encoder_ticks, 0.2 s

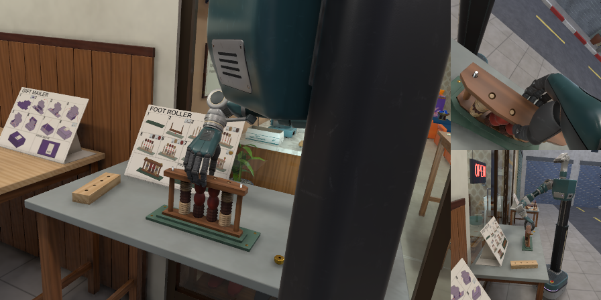R joints 48 24 -60 75 86 -91 -95, 473 -35 157, 2 -2 -100, -72 69 -3, 45, tips 15 16 124, 21 75 125, 4 76 125, -13 75 122, -27 71 109. Torso joints 885. Base. Camera -362 272 504, 88 -38 -28, -36 -93 9
2593,2325,1360,2905,3031,1011,969,45,15,16,124,21,75,125,4,76,125,-13,75,122,-27,71,109,885,0,0,2048

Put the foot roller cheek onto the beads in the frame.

2593,2325,1360,2905,3031,1010,969,47,15,14,124,21,77,125,4,77,125,-13,77,122,-27,73,109,885,0,0,2048
